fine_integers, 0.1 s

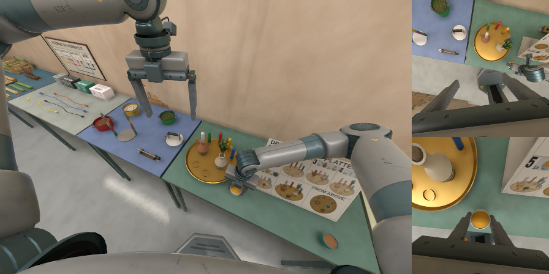R 400 -112 68, 0 -1 -100, -37 -93 0, 54. L 456 148 471, 0 0 -100, 0 -100 0, 128. Base. Camera 135 8 739, 66 7 -75, 10 -99 0
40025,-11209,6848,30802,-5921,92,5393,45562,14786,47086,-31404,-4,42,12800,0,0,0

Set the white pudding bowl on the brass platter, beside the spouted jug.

43566,-5711,6728,30762,-6323,324,4399,45493,14808,47107,-31413,-4,18,12800,-20,-1,2
